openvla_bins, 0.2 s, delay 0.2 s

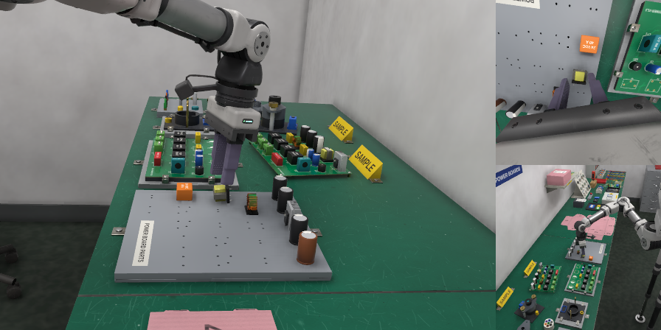R -44 13 811, -18 94 30, -45 -34 83, 36. Base. Camera 342, 7 -94 -34

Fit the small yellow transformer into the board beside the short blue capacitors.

124 129 126 120 59 112 84 128 128 128
